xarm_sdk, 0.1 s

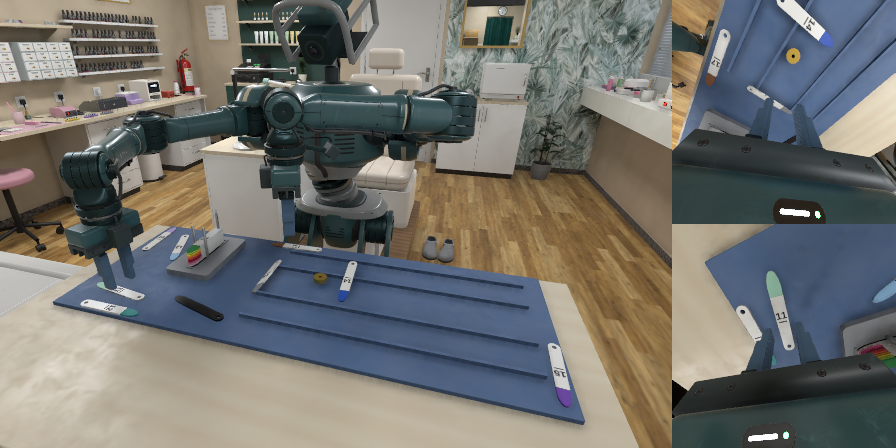R 603 -246 45, 0 0 -100, -99 14 0, 30. L 480 51 138, 0 0 -100, 93 38 0, 30. Base. Camera 1073 310 442, -87 -25 -43, -27 96 0
right.set_servo_cartesian([602.8, -245.9, 45.0, 179.8, 0.1, -98.2])
right.set_gripper_position(232)
left.set_servo_cartesian([480.1, 50.7, 137.6, 179.9, 0.2, 112.1])
left.set_gripper_position(232)
base.move(0.0, 0.0, 0.0)

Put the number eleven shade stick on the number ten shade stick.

right.set_servo_cartesian([602.9, -245.9, 44.9, 179.8, 0.1, -98.2])
left.set_servo_cartesian([489.9, 96.1, 137.5, 179.9, 0.2, 136.6])
